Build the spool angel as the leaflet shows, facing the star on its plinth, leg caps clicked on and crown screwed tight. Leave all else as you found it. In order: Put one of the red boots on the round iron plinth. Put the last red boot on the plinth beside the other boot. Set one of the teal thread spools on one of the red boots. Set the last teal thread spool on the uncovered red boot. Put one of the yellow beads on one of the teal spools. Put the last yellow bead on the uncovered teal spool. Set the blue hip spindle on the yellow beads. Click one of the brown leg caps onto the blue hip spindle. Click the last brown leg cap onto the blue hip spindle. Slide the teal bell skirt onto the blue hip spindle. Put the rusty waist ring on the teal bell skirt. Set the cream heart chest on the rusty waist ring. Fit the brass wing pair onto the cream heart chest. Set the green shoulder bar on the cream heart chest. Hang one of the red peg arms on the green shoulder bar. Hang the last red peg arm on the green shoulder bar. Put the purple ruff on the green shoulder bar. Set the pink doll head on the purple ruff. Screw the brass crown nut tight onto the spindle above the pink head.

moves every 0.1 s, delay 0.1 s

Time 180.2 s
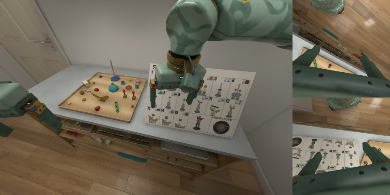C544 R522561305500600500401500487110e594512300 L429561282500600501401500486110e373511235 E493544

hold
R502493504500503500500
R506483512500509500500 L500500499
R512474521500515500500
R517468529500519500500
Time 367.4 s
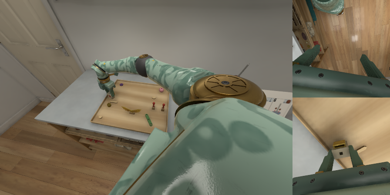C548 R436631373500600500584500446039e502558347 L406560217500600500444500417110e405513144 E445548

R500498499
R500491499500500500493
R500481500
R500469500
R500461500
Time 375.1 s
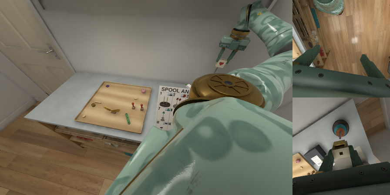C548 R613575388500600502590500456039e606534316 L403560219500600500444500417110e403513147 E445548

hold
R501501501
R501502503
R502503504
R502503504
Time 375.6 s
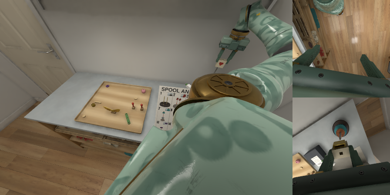C548 R613575388500600502590500456039e606534317 L403560220500600500444500417110e403513147 E445548

R502503503
R502503503
R502503504
R502503504
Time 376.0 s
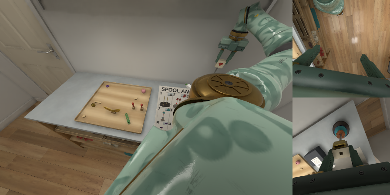C548 R614577390500600502590500456039e605535318 L403560219500600500444500417110e403513147 E445548

R502503503
R501503503
R501503502
R501504502
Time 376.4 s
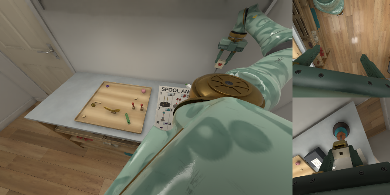C548 R615578391500600502590500456039e604535320 L403560219500600500444500417110e403513147 E445548

R500505501
R500505500
R500505499
R500505499
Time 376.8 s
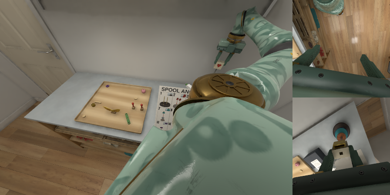C548 R615580392500600502590500456039e604536320 L403560219500600500444500417110e403513147 E445548

R500505500
R500504500
R500503500
hold
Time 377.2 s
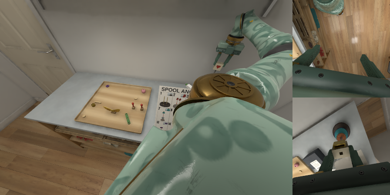C548 R615582392500600502590500456039e604537320 L403560219500600500444500417110e403513147 E445548

hold
hold
R500510499
R500522499
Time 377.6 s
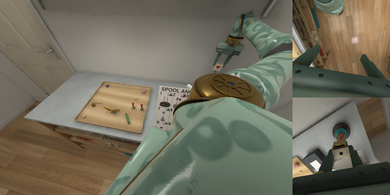C548 R615583392500600502590500456039e604538320 L403560219500600500444500417110e403513147 E445548

R500530500e501518499
R500532500e500521501
R500532500
R500529499
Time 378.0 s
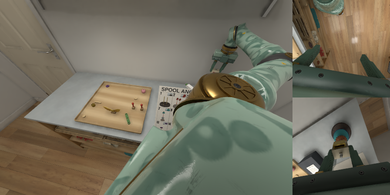C548 R615596392500600501590500456039e605544319 L403560219500600500444500417110e403513147 E445548

R500520499
R501513499
R500506500
R500502500500500500510
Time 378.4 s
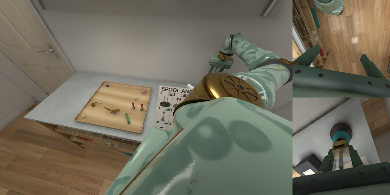C548 R615603392500600502590500456039e605548319 L403559219500600500444500417110e403513147 E445548

R500501500499500501508
hold
R500500500500500500500
hold
